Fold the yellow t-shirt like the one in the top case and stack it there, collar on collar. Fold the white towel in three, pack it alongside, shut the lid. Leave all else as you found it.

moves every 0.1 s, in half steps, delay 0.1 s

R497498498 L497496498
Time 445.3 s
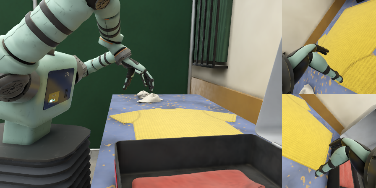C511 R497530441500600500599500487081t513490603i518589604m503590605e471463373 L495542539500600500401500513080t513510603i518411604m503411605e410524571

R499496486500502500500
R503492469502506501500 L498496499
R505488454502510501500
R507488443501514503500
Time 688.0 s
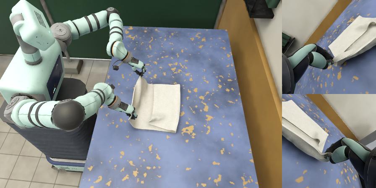C556 R482722369509600497594491468000t514538602i518544604m505549605e442633322 L494715430509600499401509509000t514461602i518453605m504460601e452678506

R536480495 L540484496
R538482495501498498500 L540486496499502497500
R540486496 L543490495
R540488496 L543494495501500496500
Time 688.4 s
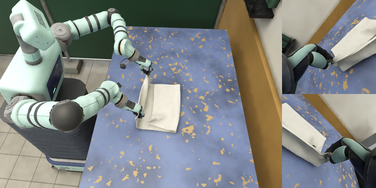C556 R491718369510599497595490469000t514538602i518544604m505549605e441633321 L504713429510599498401510510000t514461602i518453605m504460601e454678503

R541490494499500497500 L542496497
R541492494 L542498497499500497500
R540496496499498497500 L543500495499502497500
R540498496 L543502495
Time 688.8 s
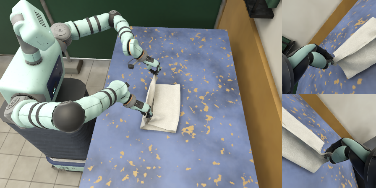C556 R501717368511599496595489470000t514538602i518544604m505549605e443635322 L514713428511599499401511510000t514461602i518453605m504460601e456680499

R540502496 L542506497500500496500
R540504496 L540510496
R538506495501500496500 L537514497
R536510496 L536514496499502497500
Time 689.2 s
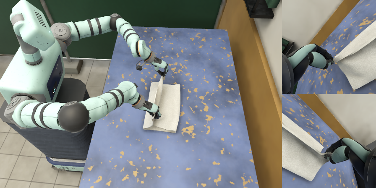C556 R511718367511599496595488470000t514538602i518544604m505549605e445639324 L524715427512599499401512510000t514461602i518453605m504460601e458682495

R534512496499498497500 L533516498
R532514495 L529520496
R529518498 L527522495
R527520497501500498500 L525522497499500497500
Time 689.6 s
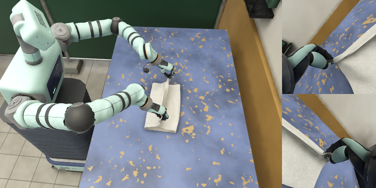C556 R519722366512599496595487471000t514538602i518544604m505549605e449644326 L531720427513599498401513511000t514461602i518453605m504460601e459685491

R522520498 L522522500
R518522498 L518524498501502496500
R516524498499498497500 L515526499
R513522499 L511526498499500497500
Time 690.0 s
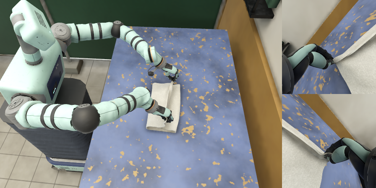C556 R524727366512599496595487472000t514538602i518544604m505549605e451649328 L537726426514599499402514512000t514461602i518453605m504461601e460688488

R511522498501500498500 L510524497
R509522499 L507522498
R504522500501500498500 L503522499
R503518499 L502520501
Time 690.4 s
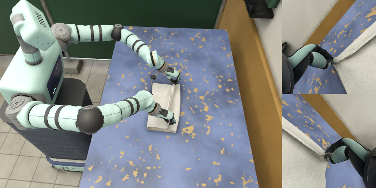C556 R527733366513599496595486472000t514538602i518544604m505549605e453654329 L539732426515599498402515512000t514461602i518453605m504461601e459692486

R498518499 L500520500501502498500
R498516499499498497500 L498518499
R498510499 L498510499
R498504499500500500500
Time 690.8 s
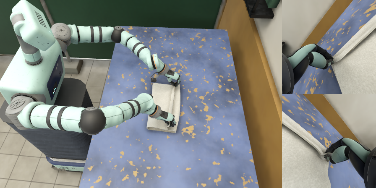C556 R527737366515599496595485473000t514538602i518544604m505549605e453657330 L540737426515599498402515513000t514461602i518453605m504461601e459694485

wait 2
Rm499487494 Lt504470481
Rt503526485i498482491m499488495 Lt503475485i498522489m500502499
R498496499t501511495i499492497m498494498 Lt501489495i499512495m499498501
Rt499495501i500503500m498500499 L500496500t499507501i499500499m499491503
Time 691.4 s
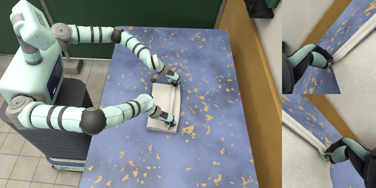C556 R528738366514599496595485473000t514537603i518544604m505549605e454657330 L540737426515599498402516513000t514461602i518452605m504460601e459694485

R500496500t499491502i500506501m499502500 Lt499511502i499497500m499489504
Rt499490502i500506501 Lt499512502i499497500m500489504
R498498499t499491502 Lt500509502i499500500m500492503
Rt499491501i500503500m500503500 Lt500507501i499498499m500491502
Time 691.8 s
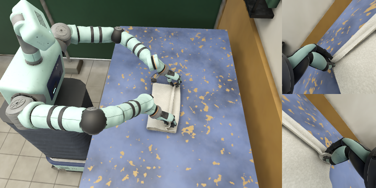C556 R528738366514599496595485473010t513529604i518551605m504551605e454657330 L540737426515599498402516513011t512472604i518448606m503450605e459694485

Rt500492501m500502500 L498496499t500502500m500492501
R498498499 Li500499499m500493501
Rt500495500i500501500m500501500 Lt501500500i500499500m500495500
Rt499494500i500503500m500503500 Lt500502500i500498500m500496500
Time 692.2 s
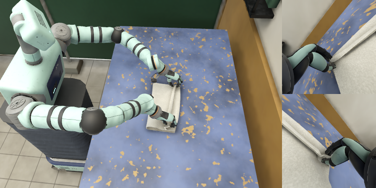C556 R528738366514599496595485473017t513523605i518553605m504553605e454657330 L540737426516599498402516513018t513475604i517445605m503442606e459694485

R498498499t499496500i500502500m500502500 L500498500
R501496498t499493499i500505500m500505500 L502496501t500505500i500495499m501495499
R505496498t499495500i500502500m500502500 L504496500t500502500i500497500m501498499
R507496498t499491499i500506500m500506500 L507496498t500506500i500493500m501494499
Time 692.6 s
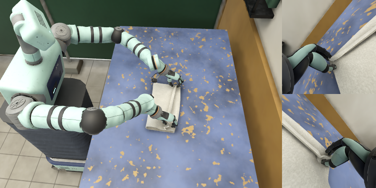C556 R529738366514599496595485473026t513518604i518557605m504557605e454657330 L541737426515599498402516513026t513478605i518441605m504438605e459694484

R505496498t500494500i500503500m500503500 L507494498t500503500i500495500m500497500
R505496498t500491499i500507500m500507500 L505494498t500507500i500491500m500493500
R507496498t500495500i500503500m500503500 L504494500t500503500i500495500m500497500
R507496498t500491500i500506500m500507500 L506496500t500507500i500492500m500493500
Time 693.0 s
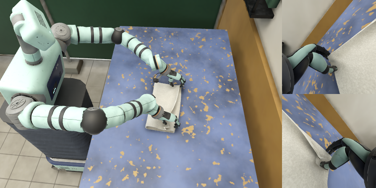C556 R531737365514599496595485472040t512510603i518563605m503563605e454658331 L543737426515599498402516513038t512484605i518433605m504432605e460693483

R507496498t500495500m500504500 L507496498t500503500i500496500m500497500
R509496499t501495500i500504500m500504500 L509494499t500505500i499495500m500496500
R513494499499500497500m500502500 L511494500
R516494498t501500501 L511494498499500497500
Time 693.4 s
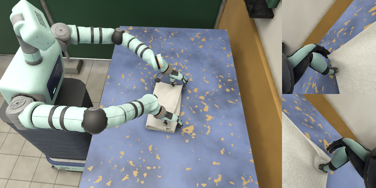C556 R534737365515599496595485473051t512504604i518567605m503568605e454659332 L546737426515599498402515513048t512488605i518428605m504428605e461693480

R514494497t501499501i499500500m500499500 L512494496t500502500
R514494497501500498500t500507501i499496500m500498500 L513494499m500501500
R516494498500500496500t500505500i500502500m500501500 L513492499499498497500i500501500
R516494498m500503500 L513492499500500496500i500499500m500499500
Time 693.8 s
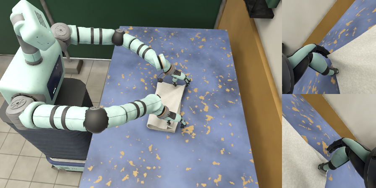C556 R538736365516599496595484473046t513508605i517566605m503567605e455661333 L550736425517599497402517512049t512490605i517428605m503428605e462692477

R514492497 L513494501t500501500i500502500m500502500
R514492497499500497500 L511494500
R515492499 L511494498501498498500i500503500m500503500
R509494499 L507494498
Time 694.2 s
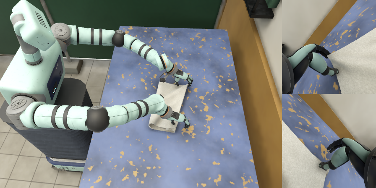C556 R542735364517598495595482473048t513509604i518569605m503570605e456663335 L553736425518598498402518512048t512491605i518430605m503430605e462692474

R501496498501500498500
hold
Li500500501m500501501
hold
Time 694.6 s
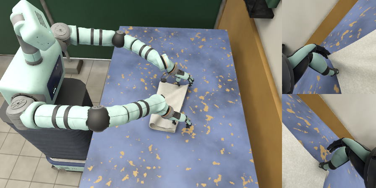C556 R542735364518598495594482473048t513509604i518569605m503570605e456663335 L554735425519598498403519512047t512491605i518431606m503431606e462692474

hold
hold
R497502501 L496490500
R496506500 L492482499i500499500m500501500e503488499
R496506500 L490476498499500502500t501499500i500500499m500500499
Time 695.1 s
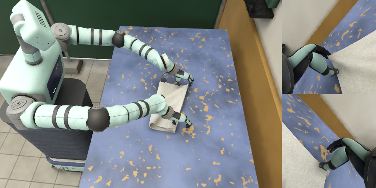C556 R542736364518598495594482473048t513509604i518569605m503570605e456664336 L553734425519598498403519512047t512491605i518431606m503432606e462690475

R496504500 L487476499499498504500i500501499
R496502499 L485476499
L485474499501498503500
L485472501500498504500t500499500
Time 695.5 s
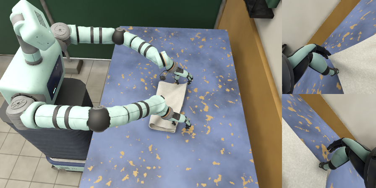C556 R542738364518598495594482473048t513509604i518569605m503570605e456665336 L551729425517599498402517511045t513490605i518432605m503432605e463688476

L481472499500498504500
L479472498500498504500t500494500i500504500m500502500
Rt499499500 L477472498500498504500t500498500i500502500
L475472497500496504500t500492499i500505500m500503500
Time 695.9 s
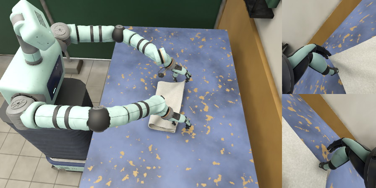C556 R542738364518598495594482473048t513509604i518569605m503570605e456665336 L547724425513599499401514509040t513487605i518434605m503433605e463686479

L475472499t499500500i500500501m500499500
L475472499500498504500t500501500m500500501
L471472497500498506500t500502500i499500500m500501500
L469472497500496504500
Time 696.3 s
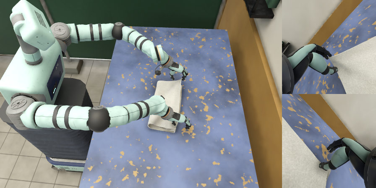C556 R542738364518598495594482473048t513509604i518569605m503570605e456665336 L541718424510599499401510507039t513486604i518434606m503434605e462683482

L469472497500496504500t500499500i500502499m500502500
L467474496500498506500
L467476496500498506500i500501500m500502500
L465476495500496504500t500495500i500503500
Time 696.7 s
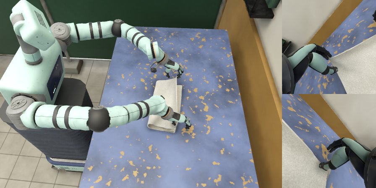C556 R542738364518598495594482473048t513509604i518569605m503570605e456665336 L535713424507600499400507505036t513485604i518436605m503436605e462680484

Rt500500501 L464476495500496504500t500498500i500501500
L464478495502498507500t500493499i500504500m500503500
L465480495502498507500t500501500i500499500m501500500e501482503
L464482495500496506500t500501500i500500501m500501500
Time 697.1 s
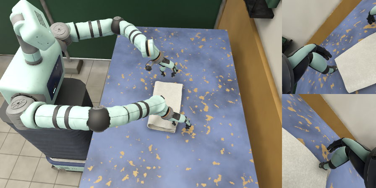C556 R542738364518598495594482473048t513509605i518569605m503570605e456665336 L527709423503600499400503502029t513481604i518439605m503438605e462677486

L464482495500496504500t500501500i500500501
Rt499499499 L464482495500498504500i500501500m500501500
L464486495500498506500t500499500i500502499m500502500
L464488493500496506500
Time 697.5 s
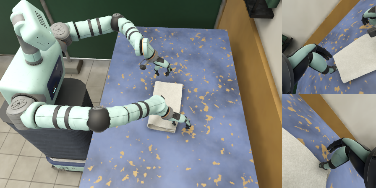C556 R542738364518598495594482473048t512509605i518569605m503570605e456665336 L519706421500600499400500500030t513482604i518440605m503439605e461674488

Rt500499500 L466490493500496504500t500499500i500501500m500502500
Rt500499500 L466492493500498504500t500494499i500504499
L466494493500498504500t500499500i500501500m500501500
L466496493500498504500t500495500i500503500m500502500
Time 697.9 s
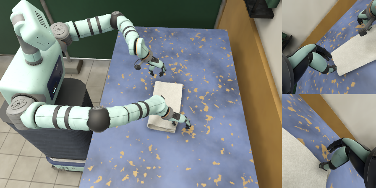C556 R542738364518598495594482473049t512508604i518569605m503570605e456665336 L512705420497600499400497497024t513478604i518442605m503441605e461672488

L468500494500498506500t501489498i500507499m500505499
L472504496502498505500t500498500i500501500m500501500
L474506496500498504500t500503501
L476508495500498504500t499506502i500496501
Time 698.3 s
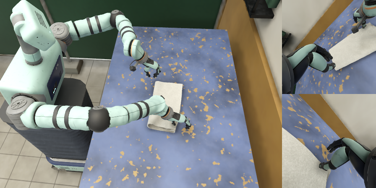C556 R542738364518598495594482473049t512508604i518569605m503570605e456665336 L506707419493600499400493496018t513475604i518445605m503443605e461670489

L480510497500498504500t500504501i500498501
L482512497
Rt501500500 L485514499499498502500i500501500m500501500
L490514498501498503500
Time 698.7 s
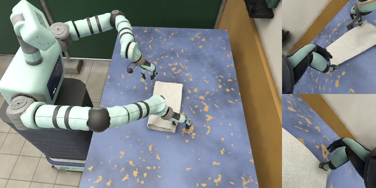C556 R542738364518598495594482473049t513508604i518569605m503570605e456665336 L502710418491600499401491494023t513479605i518443606m503443605e461671489

L494512500501498503500
L496506500
hold
hold
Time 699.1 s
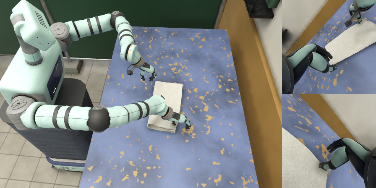C556 R542738364518598495594482473049t513509604i518569605m503570605e456665336 L502712418490599500401490494022t513478605i518443605m503443605e461672489

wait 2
R493482497500502500500t500501500m500499500 L504498501498508499500i500499500m500499500
R489464496500504500500i500499500 L509498504498514499500t500501500i500498500m500498500
R484456492498504499500 L513498505499518497500
R479456488498504499500 L513498505497520497500t500502500i500498500m500498500
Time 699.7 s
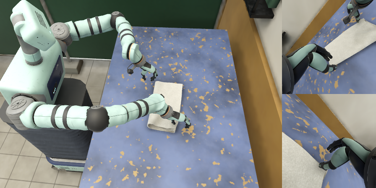C556 R541732363518598494594481471047t513509604i518569605m503569605e455660334 L504712419490600500401490503024t513479605i518442605m503442605e460674491

R473454481500506500500t500505500i500497500m500498500 L515498506497522497500
R468452477500506500500t500502500i500499500 L519500507497524497500t500502500i500498500m500498500
R465450474500506500500t500506500i500496500m500498500 L519502507497526497500t500502500
R462450470500508500500t499500500i500499500m500499500 L521502508497528497500t500502500i500498500m500498500
